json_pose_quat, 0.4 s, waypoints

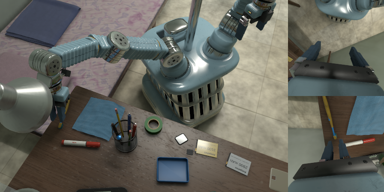R 228 -787 62, 25 -20 -95, 62 78 0, 22. L 312 -27 176, 0 0 -100, 0 100 0, 94. Camera 754 -735 878, -47 26 -84, 49 87 0
{"right": {"position": [0.228, -0.787, 0.062], "rotation": [0.152, 0.325, 0.932, -0.053], "gripper": 0.022}, "left": {"position": [0.312, -0.027, 0.176], "rotation": [0.001, 0.000, -1.000, 0.000], "gripper": 0.094}}

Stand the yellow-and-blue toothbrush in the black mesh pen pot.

{"right": {"position": [0.232, -0.796, 0.017], "rotation": [0.147, 0.322, 0.934, -0.049]}, "left": {"position": [0.312, -0.026, 0.176]}}
